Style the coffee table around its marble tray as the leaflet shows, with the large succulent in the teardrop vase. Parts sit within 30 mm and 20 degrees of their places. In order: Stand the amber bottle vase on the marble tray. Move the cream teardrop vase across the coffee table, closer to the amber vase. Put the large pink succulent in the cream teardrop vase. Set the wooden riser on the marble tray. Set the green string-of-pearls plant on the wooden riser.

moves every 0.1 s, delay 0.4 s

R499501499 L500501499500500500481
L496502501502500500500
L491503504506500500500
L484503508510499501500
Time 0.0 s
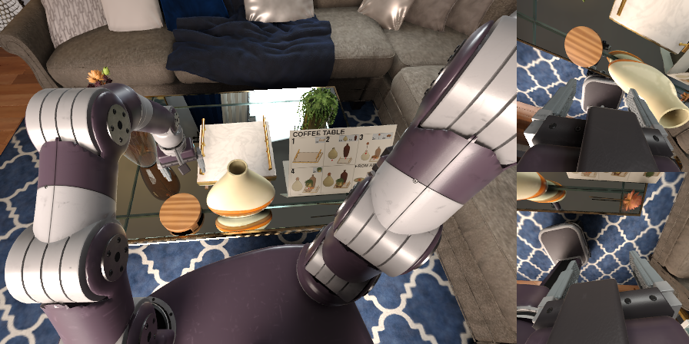C559 R577641322501600500595500530094e546536286 L443666350500600500595500531094e444562301

L478503513515499501500
L474501517518499502500
L472498520519499503500
L472495522519499504500
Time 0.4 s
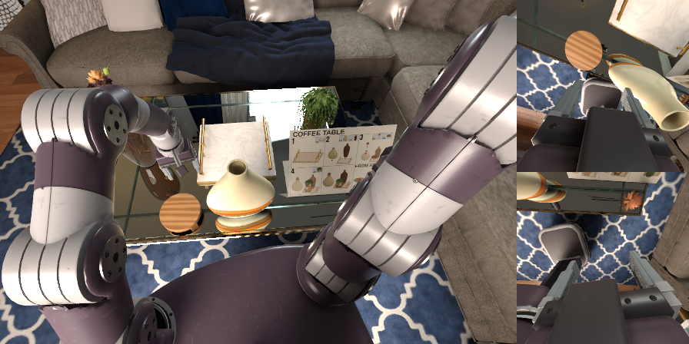C559 R577641322500600499595500530094e546536286 L441666351500600504595499531075e443562301

L472493524520499505500
L471492524520499506500
L469491524519499506500
L467489525519498507500
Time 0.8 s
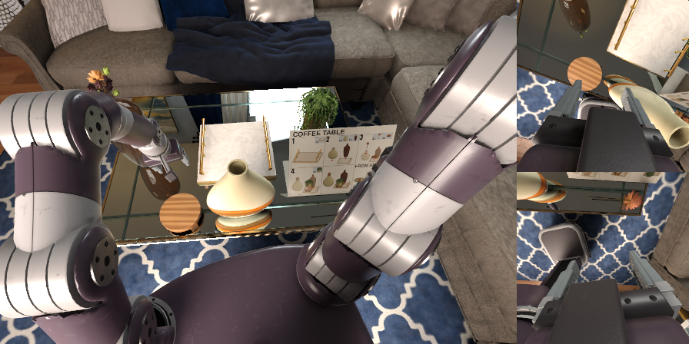C559 R577641322500600499595500530094e546536286 L430666359496595530595494531075e438561298

L466488525519498507500
L465489525519498508500
L465490525519498508500
L465490526519498508500
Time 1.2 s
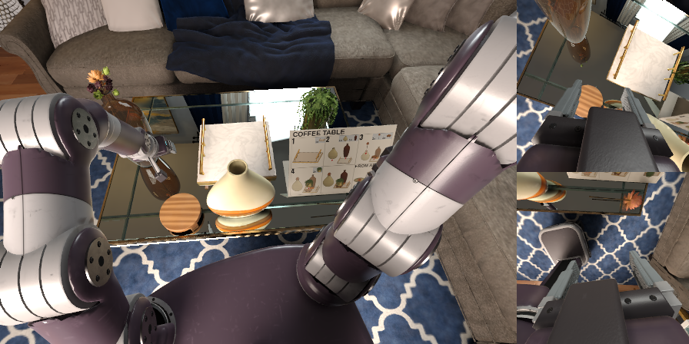C559 R577641322500600499595500530094e546536286 L419663368489585551595493531075e434561297

L466489526519499508500
L465490525519499508500
L464492525519498507500
L465493524518498507500
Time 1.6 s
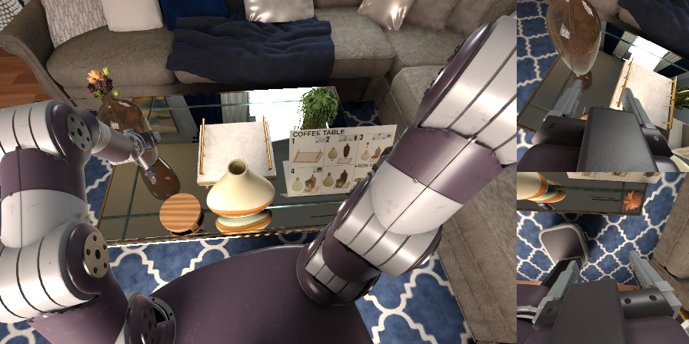C559 R577641322500600500595500530094e546536286 L405658379480568571595495532075e429566299

L466493523518498508500
L468492521518499508500
L471492519518499508500
L476493515515499507500
